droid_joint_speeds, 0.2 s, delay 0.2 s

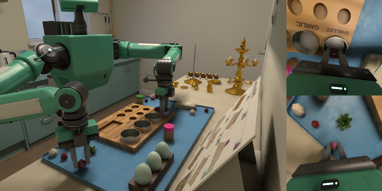R joints 37 70 -34 111 -104 100 -119, 498 -453 32, 0 0 -100, 50 86 0, 25. L joints 89 19 -94 95 -92 86 -103, 561 3 44, 0 0 -100, 1 100 0, 28. Torso joints 551. Camera 908 -773 401, -49 82 -32, 86 51 -1

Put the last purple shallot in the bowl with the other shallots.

[0.39, -0.32, -0.03, 0.16, 0.07, 0.46, 0.48, 0.82, 0.12, 0.31, 0.09, 0.43, 0.09, 0.09, 0.35, 0.74, -0.002]
